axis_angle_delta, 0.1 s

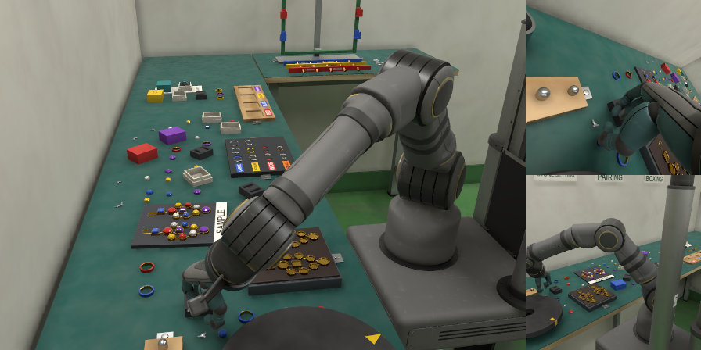R 478 214 30, -1 0 -100, 51 -86 0, 6, tips 15 26 91, 15 53 92, 5 36 62. Base. Camera 471 728 504, -13 -89 -45, -99 14 0

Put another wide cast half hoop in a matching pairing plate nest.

position: 0.1 0.1 -0.6; gripper: 0.6; thumb: 0.0 0.0 0.0; index: 0.0 0.0 0.0; middle: 0.0 0.0 0.0
base: 0.0 0.0 0.0
